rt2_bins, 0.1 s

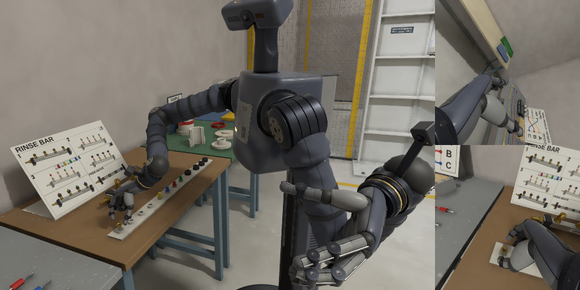R 523 -72 58, 30 32 -90, 73 -68 0, 26, tips 15 18 124, 15 75 125, 6 43 74, -10 40 66, -21 39 60. L 221 495 362, 95 -30 5, -29 -90 33, 96, tips 15 12 123, 21 -106 124, 4 -106 125, -13 -107 122, -28 -104 102. Base. Camera 385 766 575, -22 -92 -33, -97 25 -3

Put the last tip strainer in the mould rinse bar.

0 128 129 123 128 128 128 204 128 129 128 128 127 128 128 128 128 128 128 128 128 128 128 128 128 128 128 128 128 0 128 128 128 128 128 128 128 128 128 128 128 128 128 128 128 128 128 128
